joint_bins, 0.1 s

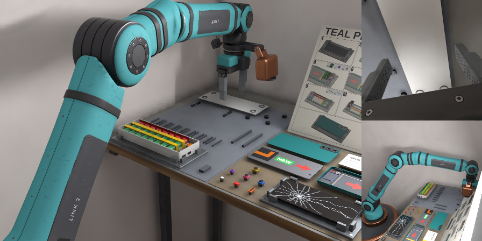R joints 25 33 65 0 81 100, 888 -393 846, 0 0 -100, 82 -58 0, 90. Camera -405 -367 1337, 90 10 -41, 10 -100 -2

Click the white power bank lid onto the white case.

128 128 131 128 125 128 208
